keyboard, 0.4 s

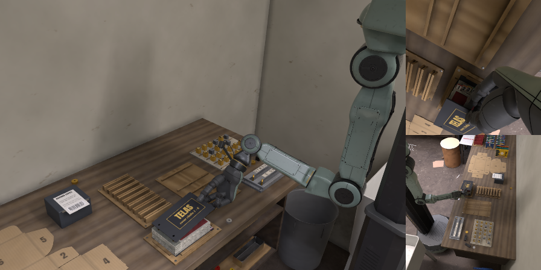R 22 805 997, -77 16 -61, 15 99 7, 0, tips 19 47 148, 31 63 150, 8 65 149, -14 52 67. Base. Camera 899, 2 48 88, 100 -3 0

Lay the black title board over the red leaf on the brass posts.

> a2 f7 s1 thumb 2 1 0
